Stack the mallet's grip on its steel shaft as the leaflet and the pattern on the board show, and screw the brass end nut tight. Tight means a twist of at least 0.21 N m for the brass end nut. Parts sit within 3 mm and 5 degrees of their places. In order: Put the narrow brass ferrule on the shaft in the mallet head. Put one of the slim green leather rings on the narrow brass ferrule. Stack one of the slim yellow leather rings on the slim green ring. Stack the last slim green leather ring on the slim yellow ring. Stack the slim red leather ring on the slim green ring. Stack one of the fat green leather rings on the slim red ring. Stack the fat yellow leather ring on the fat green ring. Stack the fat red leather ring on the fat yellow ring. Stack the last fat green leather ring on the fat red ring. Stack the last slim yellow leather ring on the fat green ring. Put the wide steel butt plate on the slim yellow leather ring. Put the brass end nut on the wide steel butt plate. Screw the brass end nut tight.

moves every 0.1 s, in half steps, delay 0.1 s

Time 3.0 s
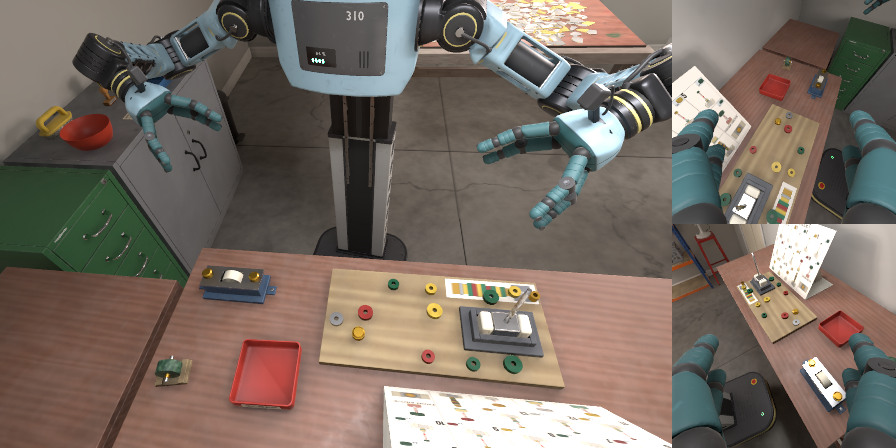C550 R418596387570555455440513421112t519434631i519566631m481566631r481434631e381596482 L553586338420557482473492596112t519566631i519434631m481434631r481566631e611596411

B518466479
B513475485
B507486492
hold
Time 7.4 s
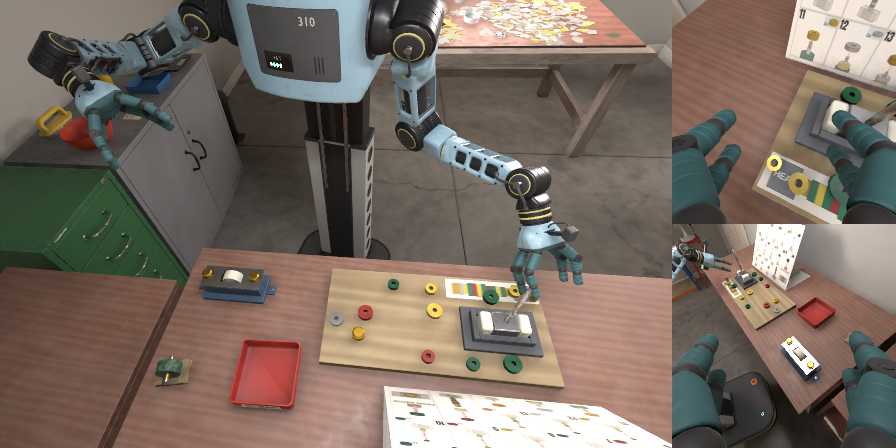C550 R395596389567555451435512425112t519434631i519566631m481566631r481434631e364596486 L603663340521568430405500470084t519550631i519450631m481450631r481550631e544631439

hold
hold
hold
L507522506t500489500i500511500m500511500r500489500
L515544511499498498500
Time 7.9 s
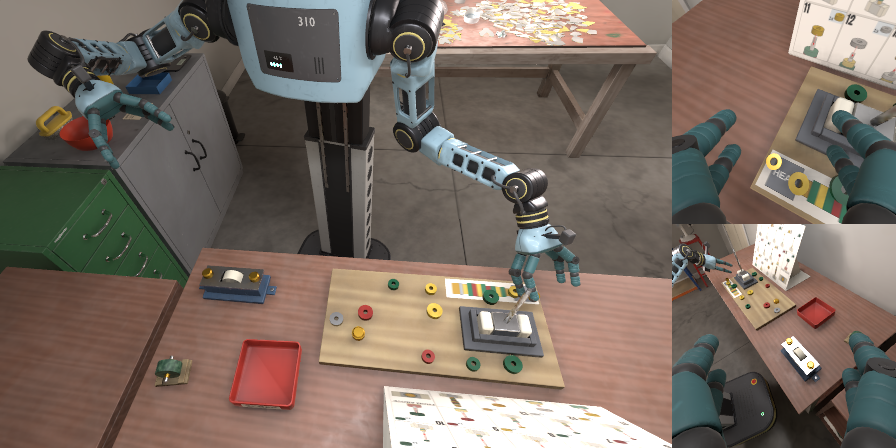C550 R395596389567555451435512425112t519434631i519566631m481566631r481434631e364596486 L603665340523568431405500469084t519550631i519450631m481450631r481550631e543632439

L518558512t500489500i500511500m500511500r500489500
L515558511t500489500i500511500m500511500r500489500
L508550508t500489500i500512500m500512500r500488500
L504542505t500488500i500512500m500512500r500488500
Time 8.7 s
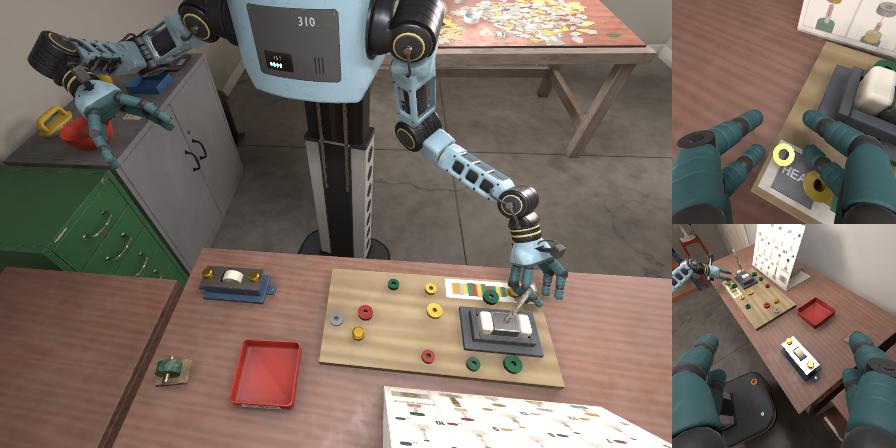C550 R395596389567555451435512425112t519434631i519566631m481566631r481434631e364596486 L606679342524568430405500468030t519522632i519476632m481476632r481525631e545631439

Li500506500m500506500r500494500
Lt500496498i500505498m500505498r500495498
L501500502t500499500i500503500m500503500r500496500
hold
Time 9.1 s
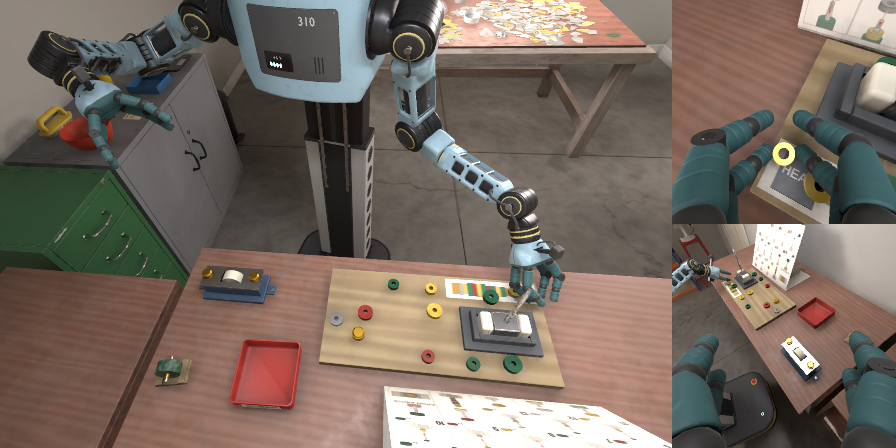C550 R395596389567555451435512425112t519434631i519566631m481566631r481434631e364596486 L606680342524568431405500468014t519515631i519484631m481483631r481517632e545631439

L501492502m500502500r500496500e494502496
L500482500500502500500m500503499r500496499
L494456496500510500500m500504499r500495499
L489430494500518500500
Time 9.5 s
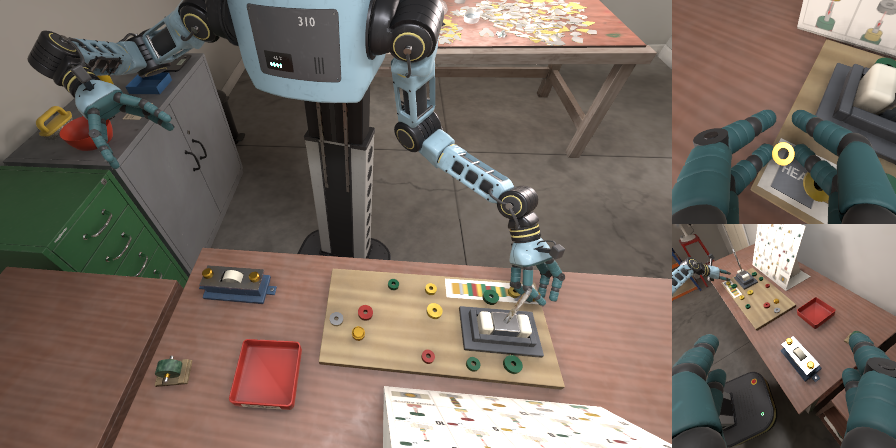C550 R395596389567555451435512425112t519434631i519566631m481566631r481434631e364596486 L606679342524568431405500468013t519514632i519485631m481483632r481517632e544632439

L477406488500526500500m500505498r500495498e533488516
L466392482500532500500r500495498e540488512
L457386475501536502500e545486503
L449384472501538502500m500506499r500494498e552486495
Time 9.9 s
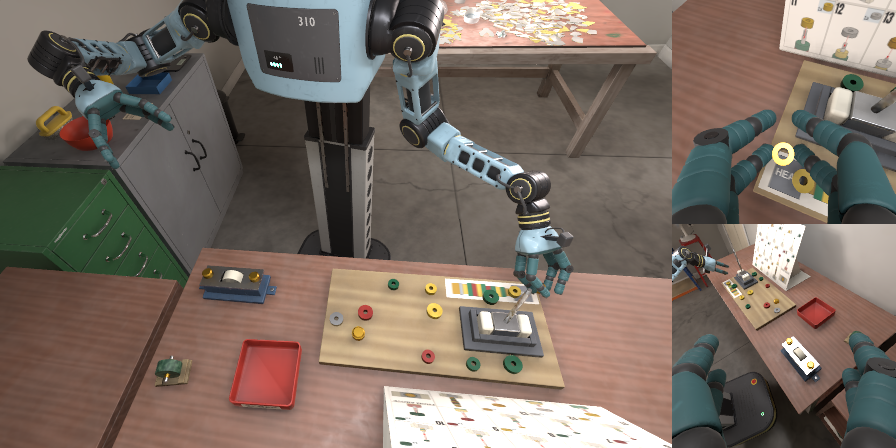C550 R395596389567555451435512425112t519434631i519566631m481566631r481434631e364596486 L602665340515568428402501480013t519514632i519485631m481484632r481516632e549630441

L443386468501540502500m500506499e555486486
L438388465498538501500m500506498
L434390463498530501500m500507498r500494498
L432398462498520501500r500493497
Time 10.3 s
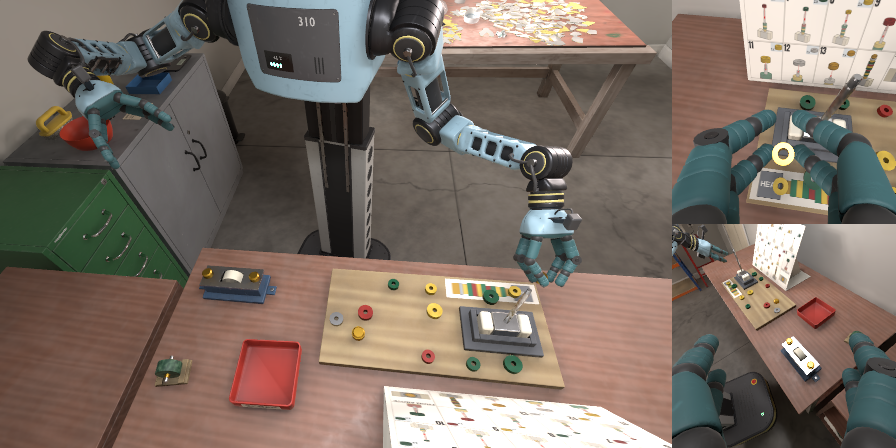C550 R395596389567555451435512425112t519434631i519566631m481566631r481434631e364596486 L592646335499569427400501502013t519514632i519485631m481484632r481516632e557628440

L435418464m500507497
L444444469e510500463
L464468481
Lm500508497r500492497
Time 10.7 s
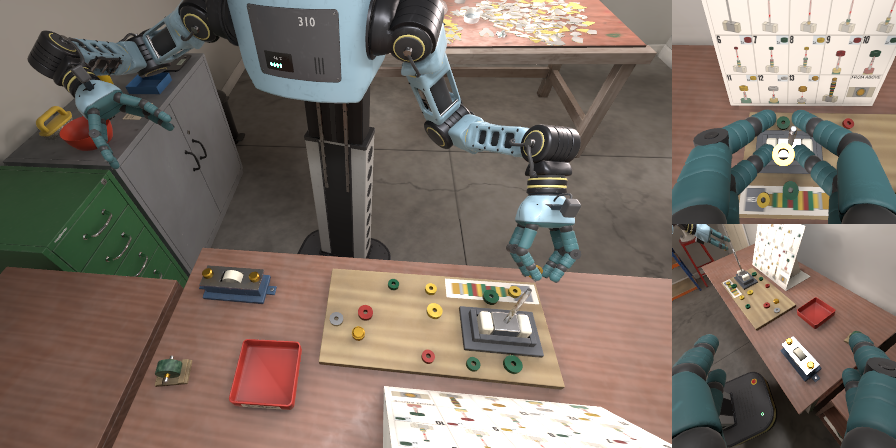C550 R395596389567555451435512425112t519434631i519566631m481566631r481434631e364596486 L581631329493568427401501511013t519514632i519485631m481484631r481516631e562627434

hold
hold
Lr500491497
hold
Lm500509498
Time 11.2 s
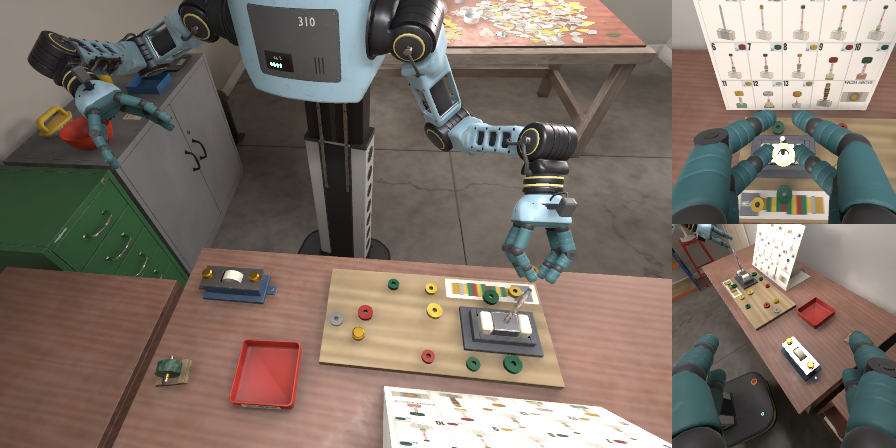C550 R395596389567555451435512425112t519434631i519566631m481566631r481434631e364596486 L579629328492568427401501511013t519514632i519485631m481484631r481516631e562627432

hold
Lm500509497r500490497
hold
hold
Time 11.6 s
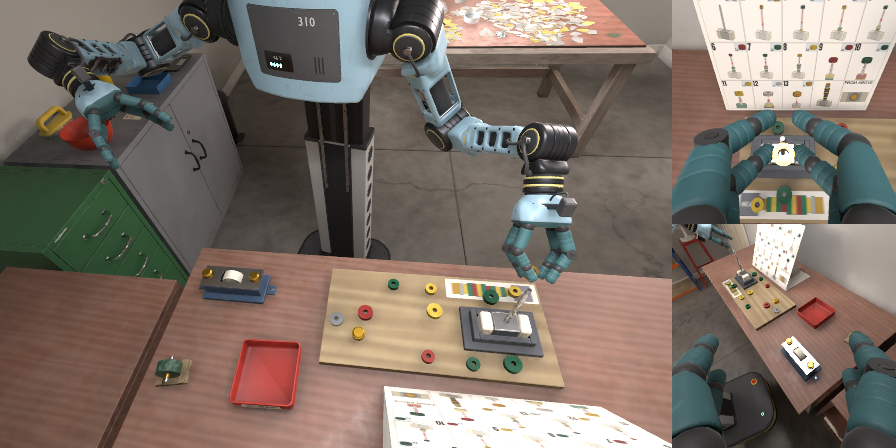C550 R395596389567555451435512425112t519434631i519566631m481566631r481434631e364596486 L579629328492568427401501511013t519514632i519485631m481484632r481516631e562627432

L500504485m500510497
L499510468501500502500m500510496r500489496
L500514465
L501516476
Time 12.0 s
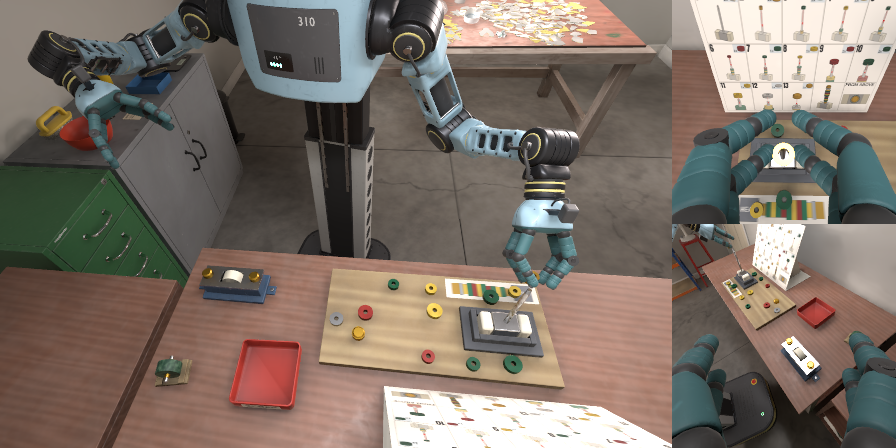C550 R395596389567555451435512425112t519434631i519566631m481566631r481434631e364596486 L578630324492568427401500511013t519514632i519485631m481485631r481516631e563627431

L501518491
L500518500m500510496r500488496
L501520502
L501526502
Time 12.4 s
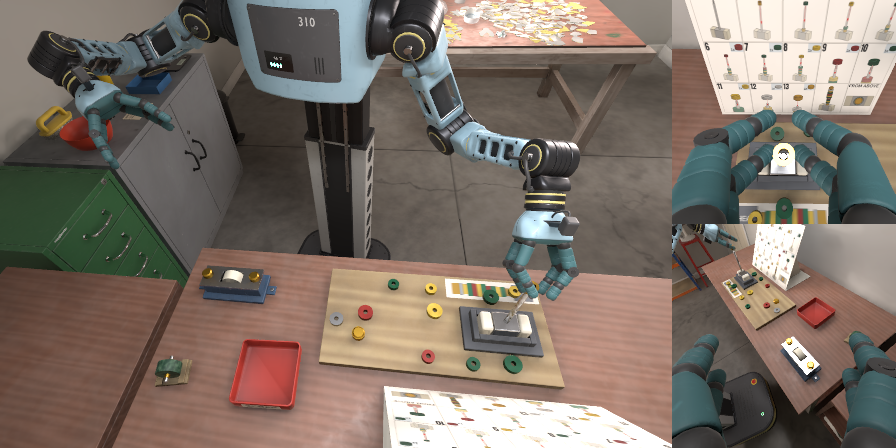C550 R395596389567555451435512425112t519434631i519566631m481566631r481434631e364596486 L578634322492568427401500511013t519514632i519485631m481485631r481516631e563627429

L501542502m500511496e484506509
L502560504r500488496e478508514
L502582504e474510515
L502600504r500487495e472510516
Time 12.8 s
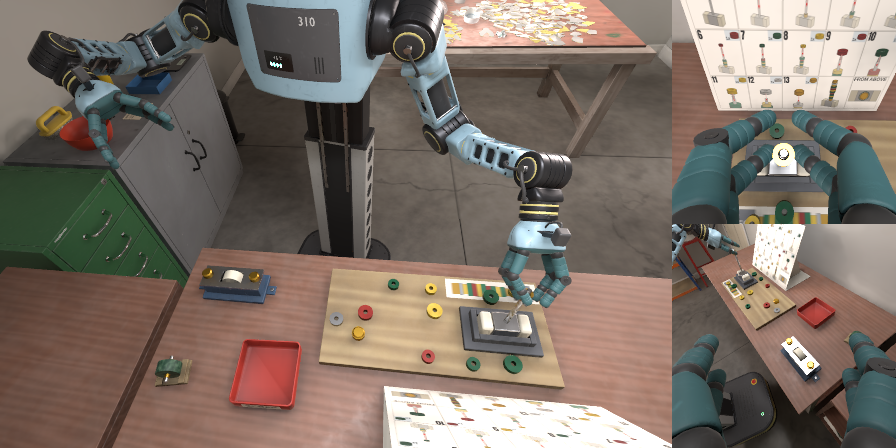C550 R395596389567555451435512425112t519434631i519566631m481566631r481434631e364596486 L579642322492568427401500511013t519514632i519485631m481484631r481516631e561628430

L499608503m500512496e473508513
L500606504e476508510
L500588504e483506505
L502566504r500487495e487504501
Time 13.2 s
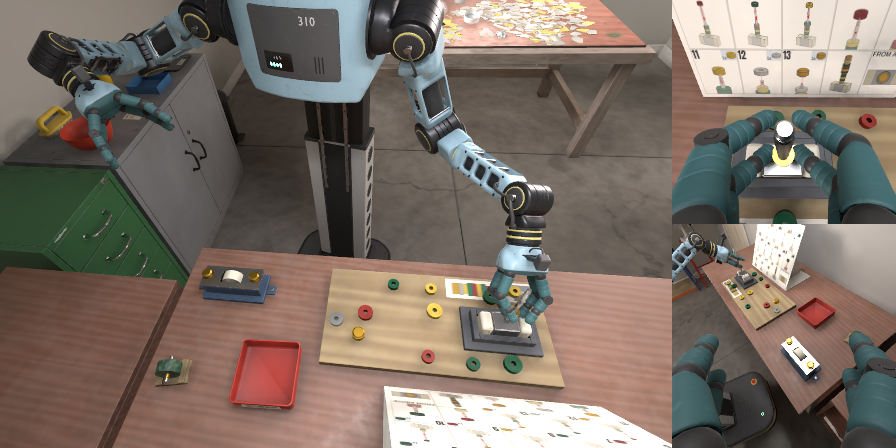C550 R395596389567555451435512425112t519434631i519566631m481566631r481434631e364596486 L578661322492568427401499511013t519514632i519485631m481484631r481515631e555630433

L501536502
Lr500486495
Lm500513496
Lm500513495
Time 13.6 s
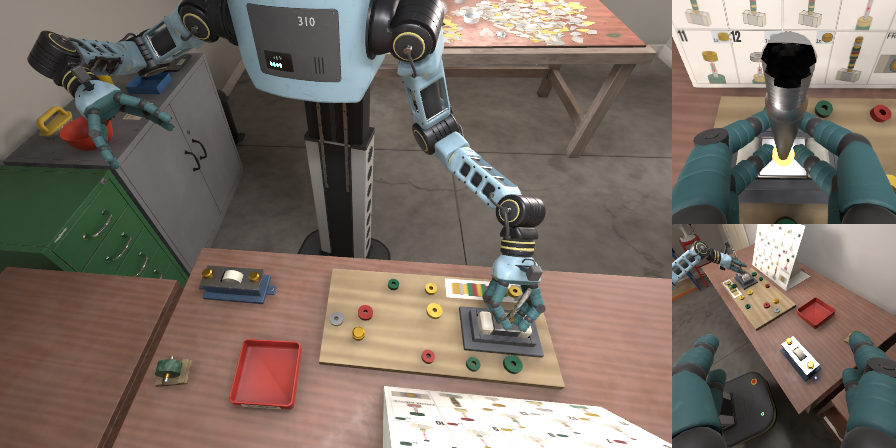C550 R395596389567555451435512425112t519434631i519566631m481566631r481434631e364596486 L578666322492568427401500511013t519514632i519485631m481484631r481515631e554630433

hold
Lm500514495
E507500
L501500502r500486494 E528499
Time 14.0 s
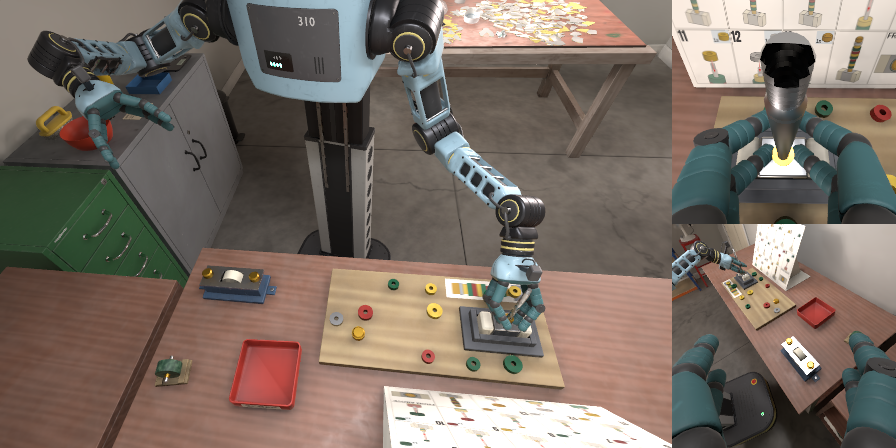C550 R395596389567555451435512425112t519434631i519566631m481566631r481434631e364596486 L578666322492568427401500511013t519514632i519485631m481484631r481515631e554630433

E560497
Lm500515494 E594496
E623495
E640494
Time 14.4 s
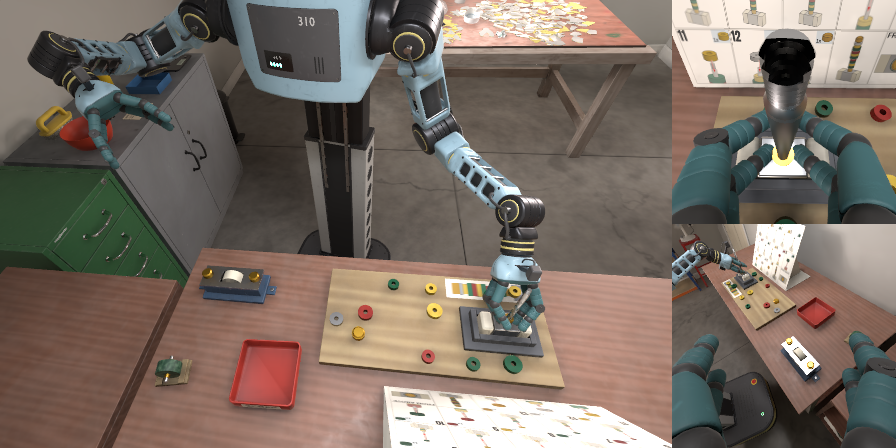C550 R395596389567555451435512425112t519434631i519566631m481566631r481434631e364596486 L578666322492568427401500511013t519514632i519485631m481484631r481515631e554630433

E645494
Lr500485494 E636494
E614495
Lm500516494 E581497
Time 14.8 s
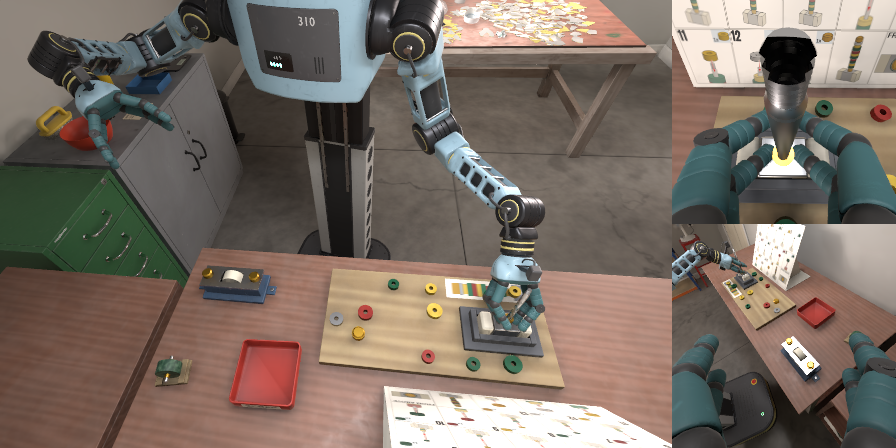C550 R395596389567555451435512425112t519434631i519566631m481566631r481434631e364596486 L578666322492568427401500511013t519514632i519485631m481484631r481515631e554630433

hold
hold
hold
Lm500516493r500485493
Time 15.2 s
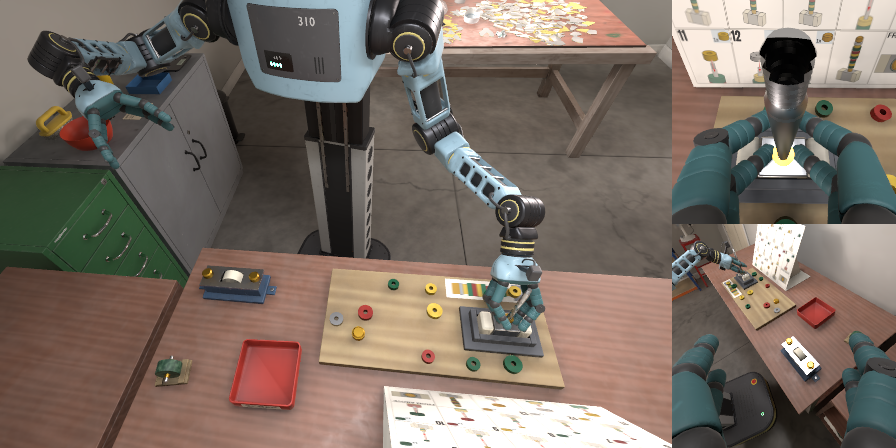C550 R395596389567555451435512425112t519434631i519566631m481566631r481434631e364596486 L578666322492568427401500511013t519514632i519485631m481484631r481515631e554630433

hold
Lm500517493
Lr500484493
hold
L500498503t500510499i500490499m500506495r500494495
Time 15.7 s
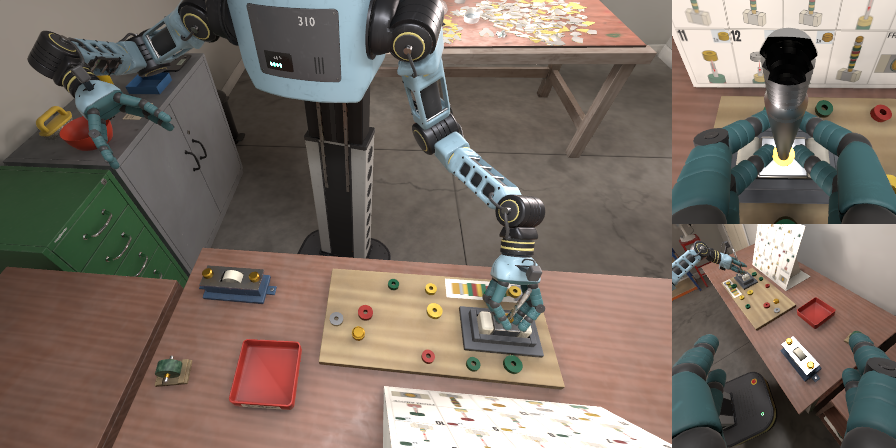C550 R395596389567555451435512425112t519434631i519566631m481566631r481434631e364596486 L578666322492568427401500511013t519514632i519485631m481485631r481515631e554630433

L500494503t500522500i500478500m500492498r500509498
L496492512500502500500t500532499i500468499m500475499r500525499
L488492534t500530500i500469500m500464500r500536500
L471492561m500469501r500531501
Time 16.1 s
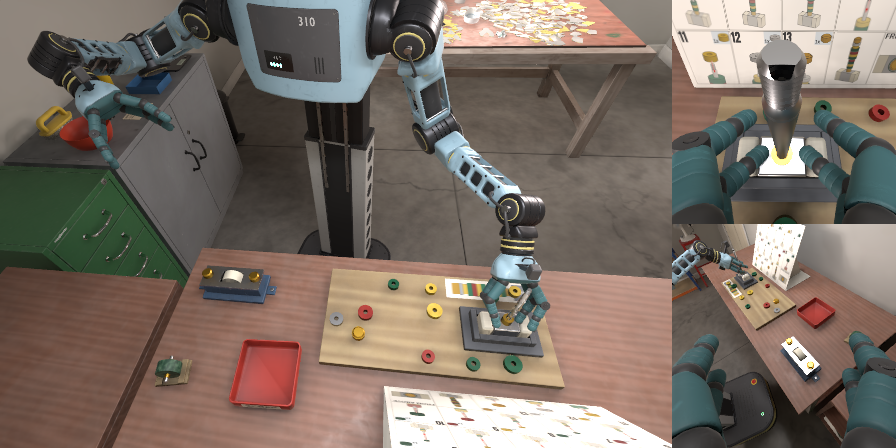C550 R395596389567555451435512425112t519434631i519566631m481566631r481434631e364596486 L578666323492568427401500511060t519540632i519463632m481472630r481528630e554630434

L449486582500502500500e459494583
L427482593501508498500e453486593
L410480589504520498500e462478588
L400482579506532499500e480474576
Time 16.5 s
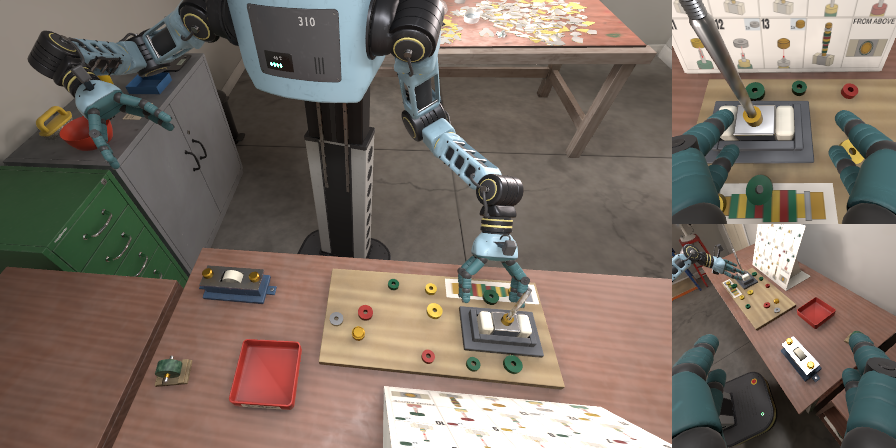C550 R395596389567555451435512425112t519434631i519566631m481566631r481434631e364596486 L569663337490569428401501514090t519553631i519447631m481448631r481553631e549629446

L393484565507538501500e489474561
L386488555507540501500e492478548
L378490545508540499500
L373496536508540499500
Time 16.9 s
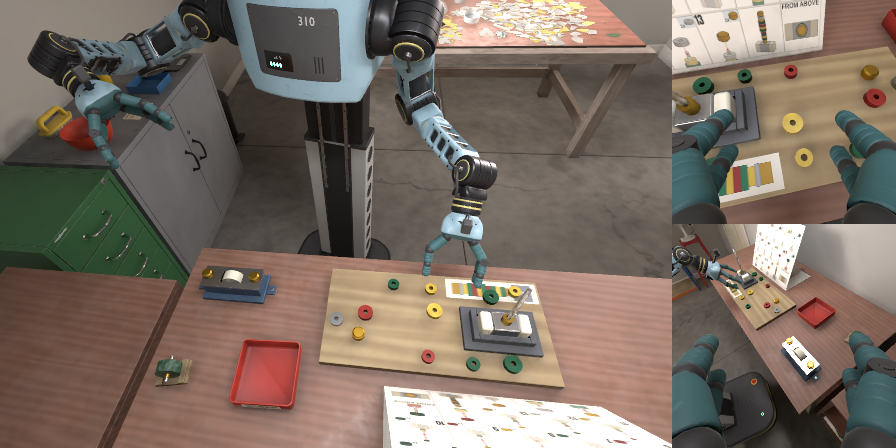C550 R395596389567555451435512425112t519434631i519566631m481566631r481434631e364596486 L550661348477572434406501534090t519553631i519447631m481447631r481553631e545624458

L371500529507540498500e495496509
L383510521507538498500e494502498
L406518514506532499500e495506491
L435520507504522501500e500508487
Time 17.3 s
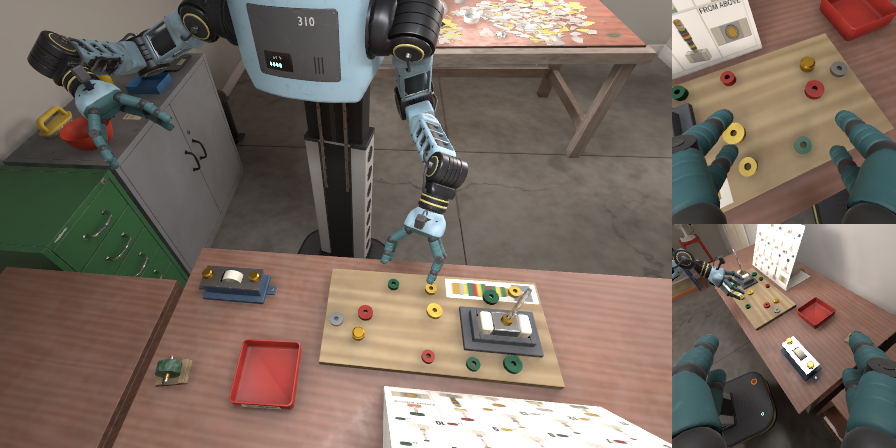C550 R395596389567555451435512425112t519434631i519566631m481566631r481434631e364596486 L529661353465575443415501553090t519553631i519447631m481447631r481553631e544623460

L466514504503514500500
hold
L499502502
hold
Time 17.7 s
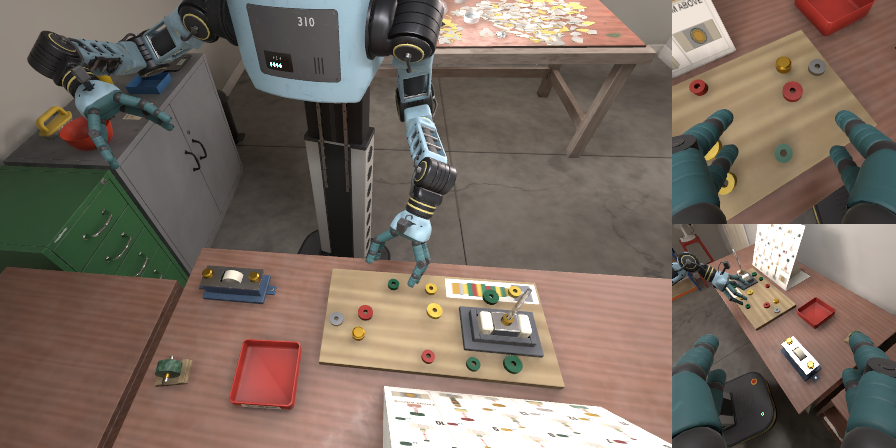C550 R395596389567555451435512425112t519434631i519566631m481566631r481434631e364596486 L522663353461576447420501560090t519553631i519447631m481447631r481553631e544624459

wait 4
L503500500
hold
hold
L503526500499498502500t500490500i500510500m500511501r500488501
L501550498t500489500i500511500m500513501r500487501
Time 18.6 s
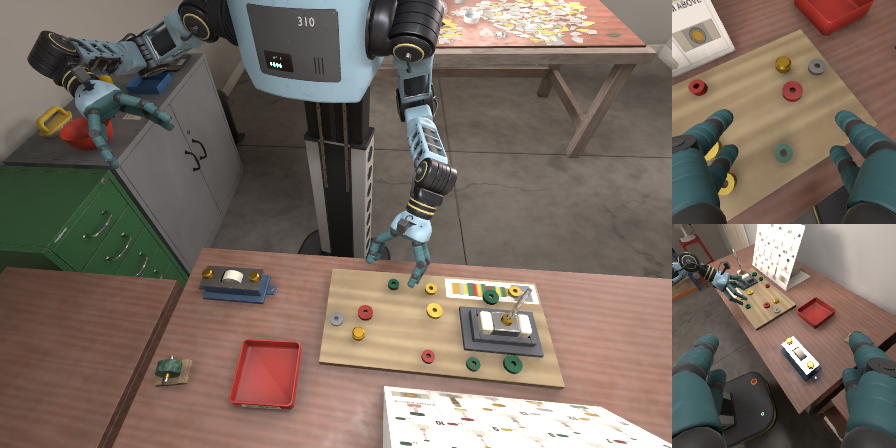C550 R395596389567555451435512425112t519434631i519566631m481566631r481434631e364596486 L522665353461576447420500560087t519552631i519448631m481449631r481552631e544624459

L501566498500498503500t500489500i500511500m500512500r500487500
L503564500t500489500i500511500m500510500r500489500e491504495
L502556501t500489500i500511500m500511500r500489500
L502548501t500489500i500511500m500511500r500488500
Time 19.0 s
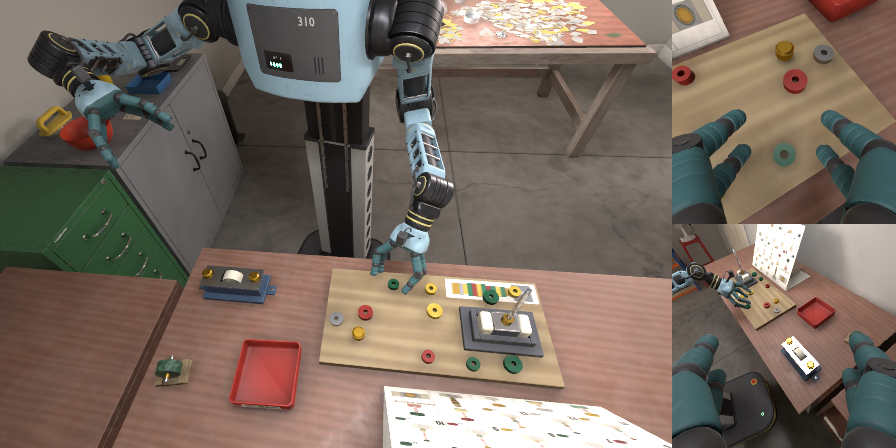C550 R395596389567555451435512425112t519434631i519566631m481566631r481434631e364596486 L523674353461575447419499559062t519538632i519460632m481461631r481538631e544624458

L500536503t500488500i500511500m500512500r500488500
L503526503t500488500i500512500m500513500r500488500
Lt500488500i500513500m500513500r500488500
Lt500494499i500508499m500506499r500494499
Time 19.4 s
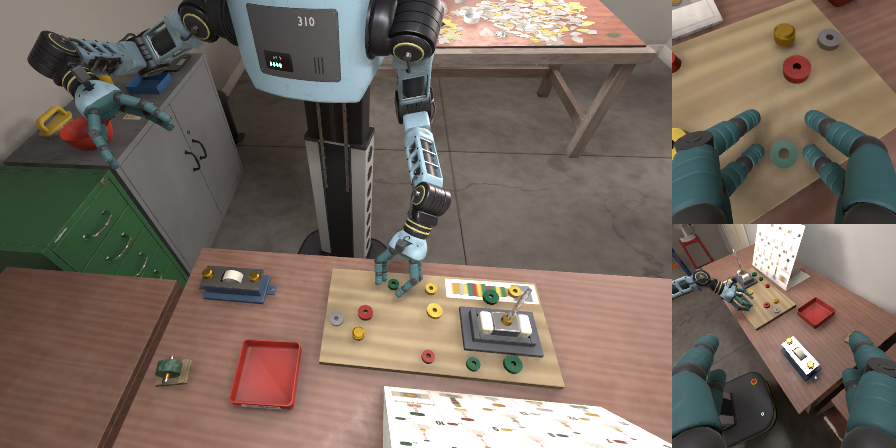C550 R395596389567555451435512425112t519434631i519566631m481566631r481434631e364596486 L523680353461575447419500559034t519524632i519473632m481474632r481525631e543625457

Lt500495499i500506499m500507499r500494499
L499506502t500497499i500504499m500506498
Lt500494499i500508498m500511497r500492498
L499504502t500495499i500508498r500493498
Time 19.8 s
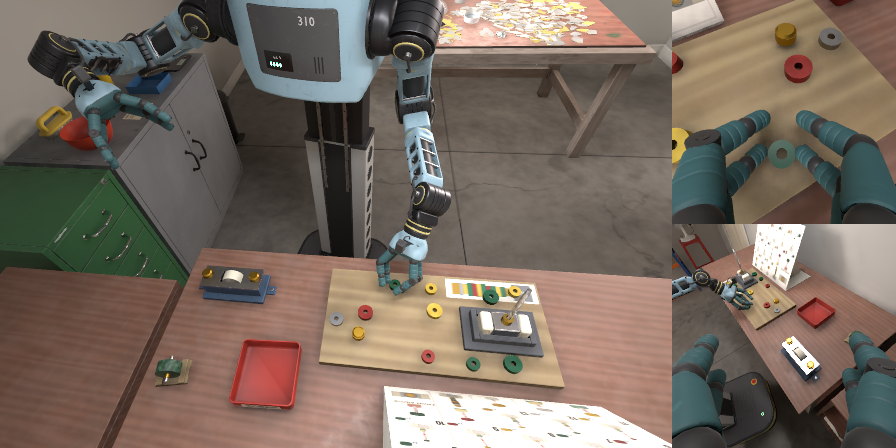C550 R395596389567555451435512425112t519434631i519566631m481566631r481434631e364596486 L523680353461575447419500559018t519517630i519482631m481478631r481517630e543625457

L502496501t500496499m500510498r500493498
L503486500502498501500t500503501i500498501m500504501r500501501
L512460494500492500500i500496502
L526434487500484500500m500504500e488500506
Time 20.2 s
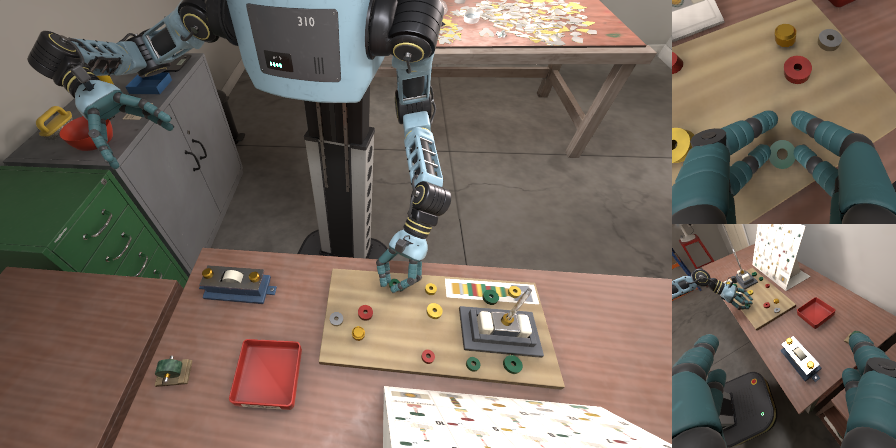C550 R395596389567555451435512425112t519434631i519566631m481566631r481434631e364596486 L523679353461575447419500559013t519515630i519486630m481480631r481518631e543625457

L546414478500476500500m500504499e487504497
L562404468500472500500m500504499e491510485
L574400460500470500500m500504499e501514470
L581402455500468500500m500504499r500497499e510518456
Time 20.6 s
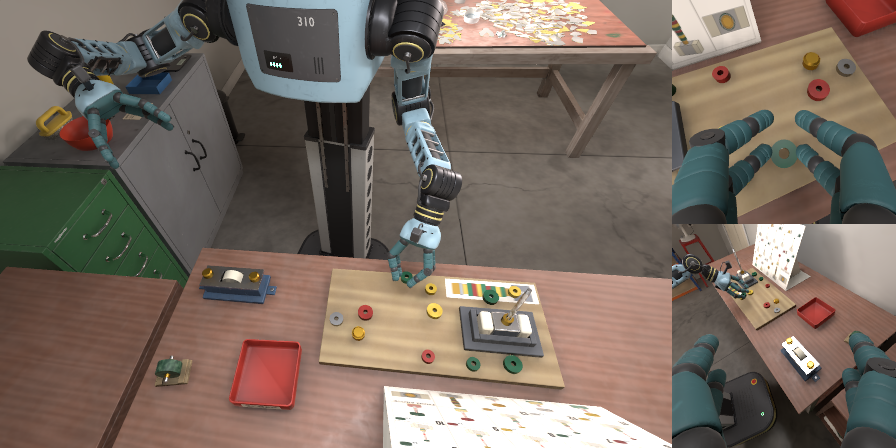C550 R395596389567555451435512425112t519434631i519566631m481566631r481434631e364596486 L532662348470576442411500545018t519517631i519483631m481481632r481520632e542626456

L585406453500468500500m500504499e516520446
L590412452500468500500m500504499r500496499e522522438
L592416451500468500500m500505499e528520427
L596418449498468499500r500495499e533518421
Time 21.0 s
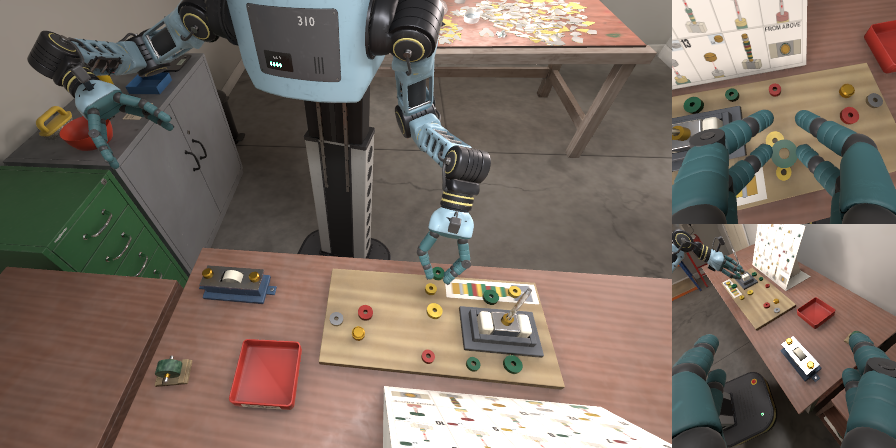C550 R395596389567555451435512425112t519434631i519566631m481566631r481434631e364596486 L545649341480576438405499530018t519517631i519483631m481482632r481520632e544629449

L598422448498470499500e539512413
L601426445498472499500e547504410
L605436444m500505498r500494498e556494409
L608448443500490500500e561484413
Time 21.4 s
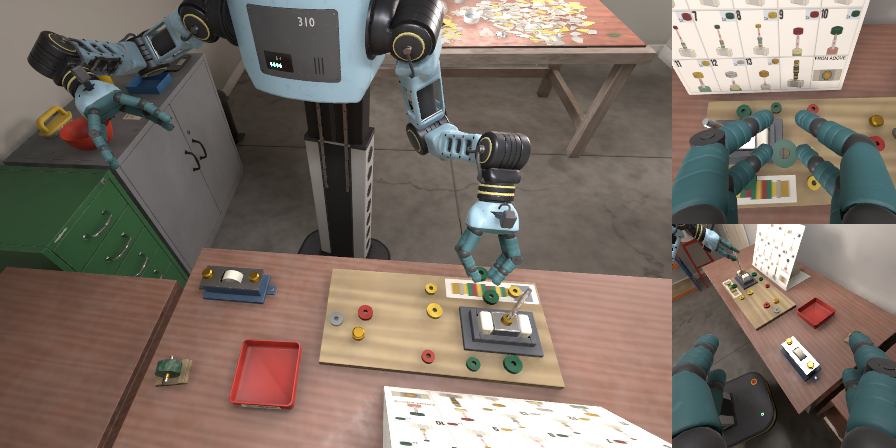C550 R395596389567555451435512425112t519434631i519566631m481566631r481434631e364596486 L562636331491576435401499514018t519517631i519483631m481482632r481519632e551631434

L596470449
L576492461r500494498
L546504478r500494498
Lm500506498r500493498
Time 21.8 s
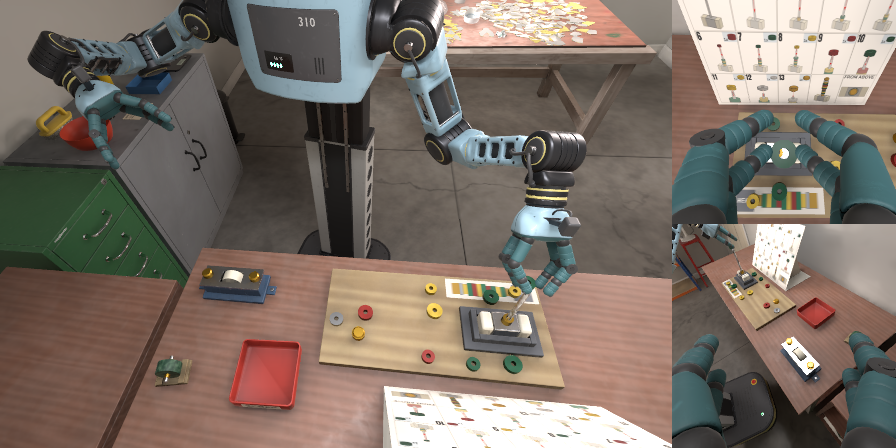C550 R395596389567555451435512425112t519434631i519566631m481566631r481434631e364596486 L577631322492576435401499511018t519517631i519483631m481481631r481519631e560628421

hold
hold
hold
Lm500507498r500493498
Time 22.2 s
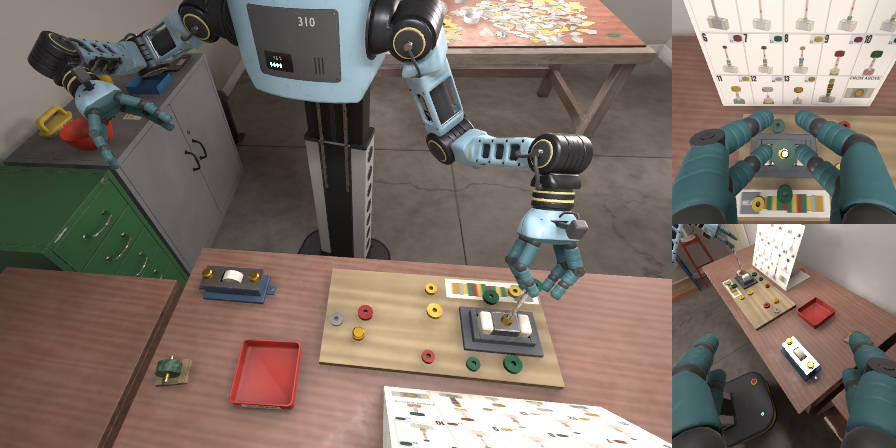C550 R395596389567555451435512425112t519434631i519566631m481566631r481434631e364596486 L579631322492576435401499511018t519517631i519483631m481481631r481519631e561628420

hold
Lr500492498
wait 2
L497504503498500499500m500508497
L496510505r500492497
L496516505
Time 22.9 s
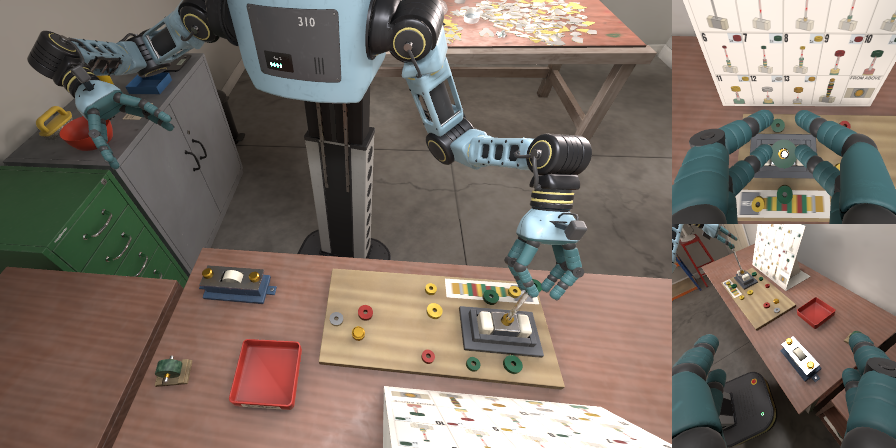C550 R395596389567555451435512425112t519434631i519566631m481566631r481434631e364596486 L579632322493575435401500511018t519517631i519483631m481482631r481518631e561628421

L499518502
L500522503r500491497
L502526501
L500538503m500509497e484506510
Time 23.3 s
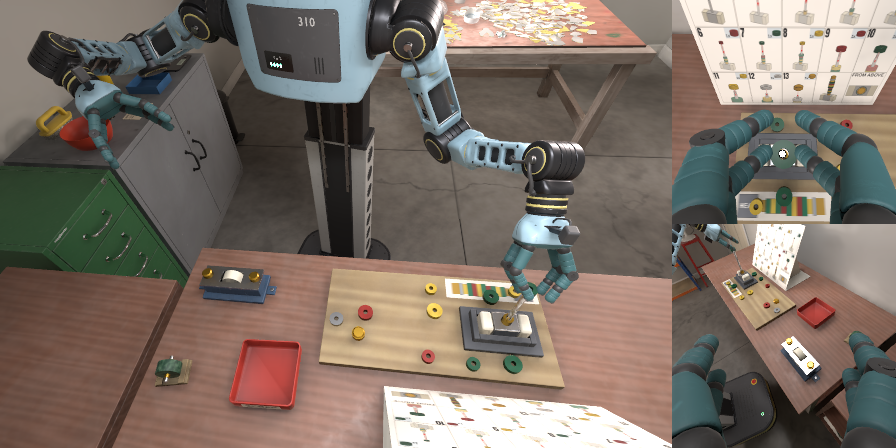C550 R395596389567555451435512425112t519434631i519566631m481566631r481434631e364596486 L578635322493575435401500511018t519517631i519483631m481481631r481518631e560628422

L500552503e479508514
L500570503e475510518
L500588503e475508521
L500594503e476508520
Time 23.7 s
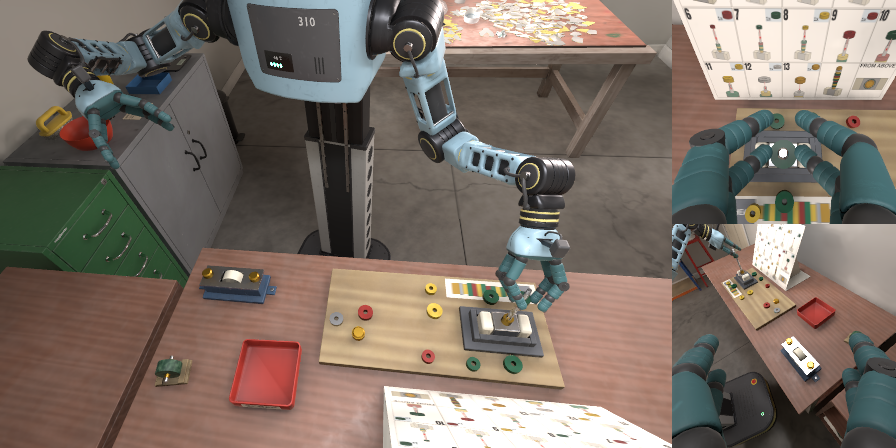C550 R395596389567555451435512425112t519434631i519566631m481566631r481434631e364596486 L578645322493575435401500511018t519517631i519483631m481481631r481518631e557629425

L500592503m500510497r500491497e479506516
L500576503e484506510
L500556503e488504506
L500532503
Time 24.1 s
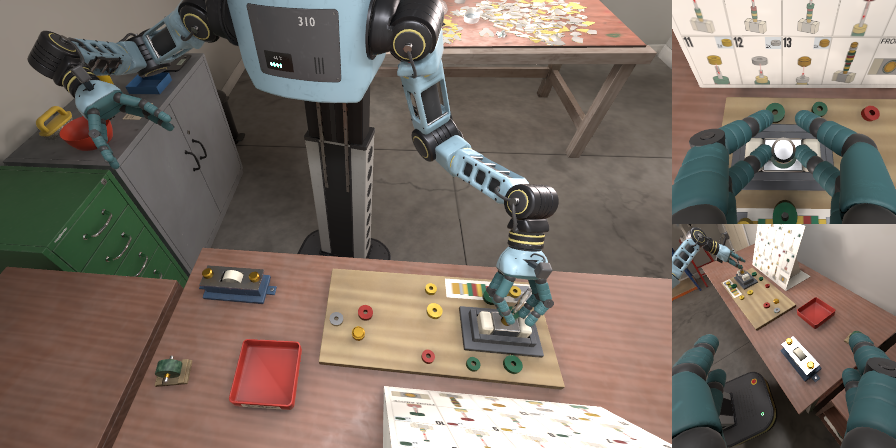C550 R395596389567555451435512425112t519434631i519566631m481566631r481434631e364596486 L578660322493575435401500511018t519517631i519483631m481481631r481518631e554631427

Lr500490497
Lm500511497
hold
hold
L502498501t500512500i500488500m500499498r500503499
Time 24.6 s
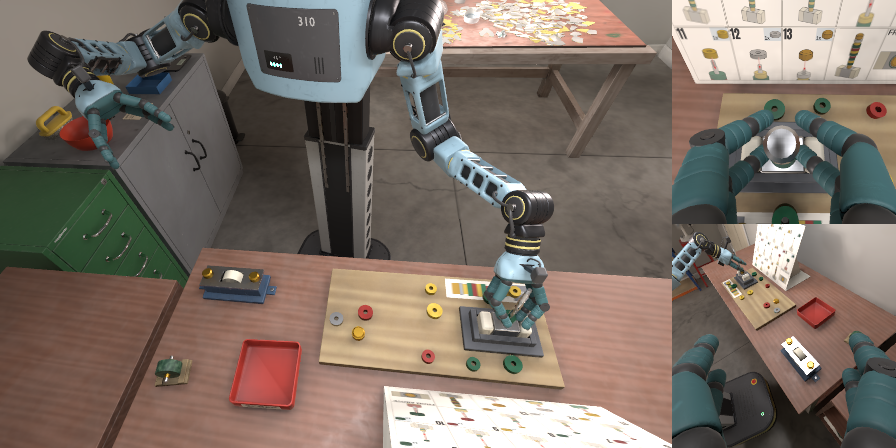C550 R395596389567555451435512425112t519434631i519566631m481566631r481434631e364596486 L578663322493575435401500511018t519517631i519483631m481481631r481518631e553631428

L499496504t500524500i500476500m500484500r500519500
L494494521t500527500i500472500m500473499r500529499
L484494541500502500500m500473500r500527500
L470492569500504500500m500483499r500516499
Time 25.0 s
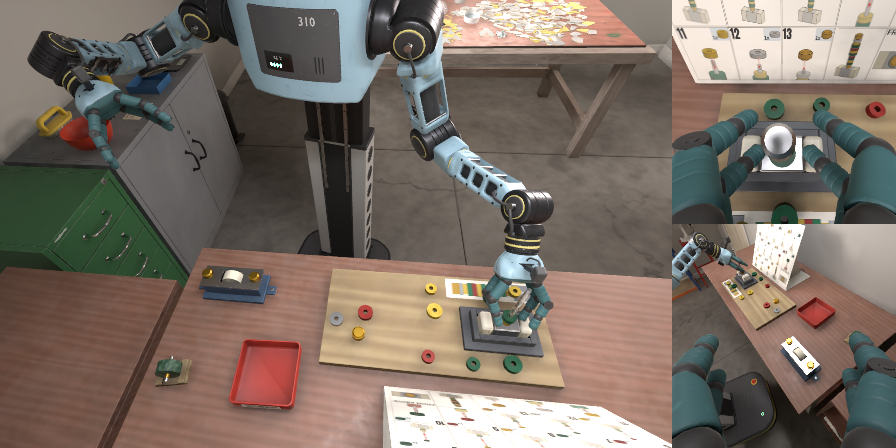C550 R395596389567555451435512425112t519434631i519566631m481566631r481434631e364596486 L578663323493575435401500511057t519538632i519465632m481470631r481531631e552631429

L455492587503506500500m500493500r500507500e466496580
L441496591503512500500r500502500e461490587
L429500587503518500500t500501500e462486582
L418512575504522501500e465482575
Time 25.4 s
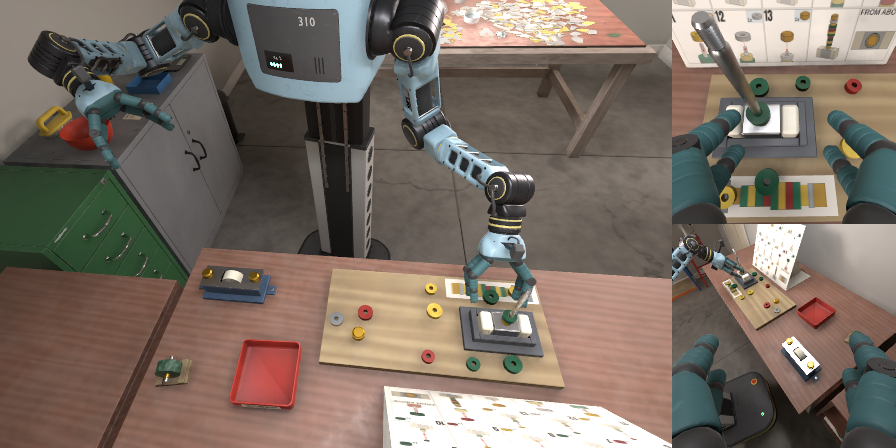C550 R395596389567555451435512425112t519434631i519566631m481566631r481434631e364596486 L571661336491576436401500514076t519546631i519454631m481453631r481547631e547630441

L408522562506524499500e467482563
L405536544506524499500e468486546
L406546530504524501500e472490529
L426550515504522501500e481496513
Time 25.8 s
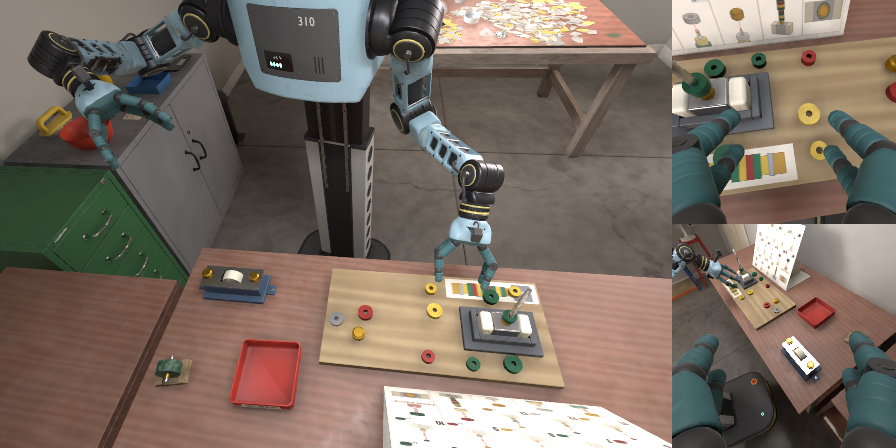C550 R395596389567555451435512425112t519434631i519566631m481566631r481434631e364596486 L556665347484578439404501527077t519547631i519454631m481453631r481547631e541627453

L449546505504516501500
L475532503502510501500
hold
L499504502
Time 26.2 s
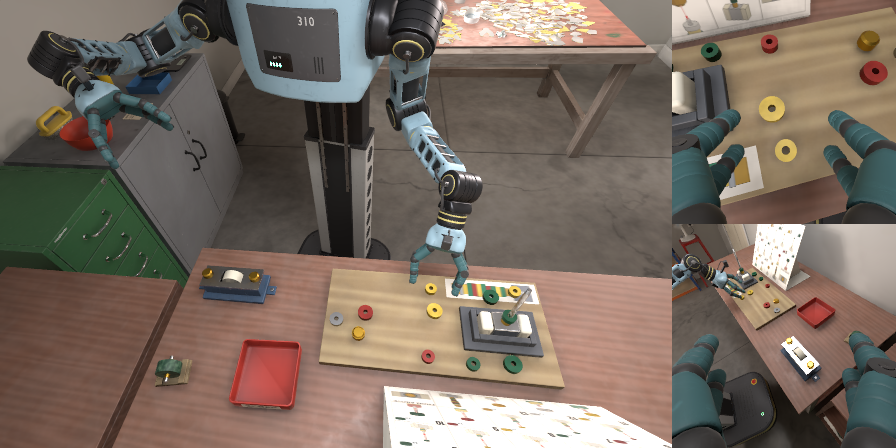C550 R395596389567555451435512425112t519434631i519566631m481566631r481434631e364596486 L545672349478579443407500536077t519547631i519454631m481453631r481547631e539627455

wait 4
L503500500
hold
L503500500
hold
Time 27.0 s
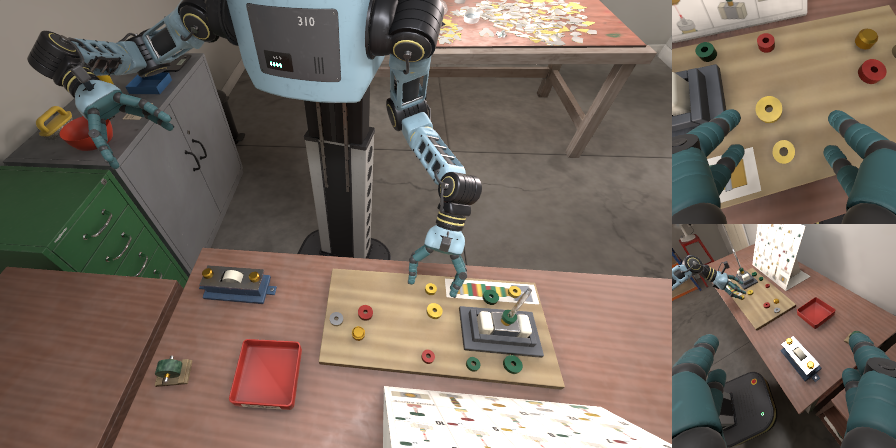C550 R395596389567555451435512425112t519434631i519566631m481566631r481434631e364596486 L545673349477579443407500537077t519547631i519454631m481453631r481547631e539627454

hold
L502516501t500489500i500511500m500512500r500487500
L500530500
L500538500t500489500i500511500m500512500r500488500
L500534500t500488500i500511500m500512500r500488500
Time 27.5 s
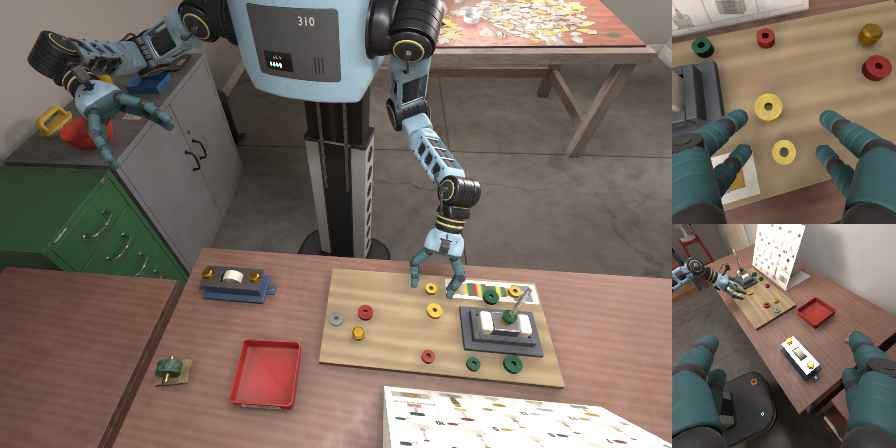C550 R395596389567555451435512425112t519434631i519566631m481566631r481434631e364596486 L545676349477579443407500537060t519538631i519462632m481462631r481537631e539627454

L502526501t500488500i500512500m500512500r500488500
L502520501t500488500i500512500m500512500r500488500
Lt500488500i500513500m500512500r500488500
L502506501t500496499i500505499m500505499r500496499
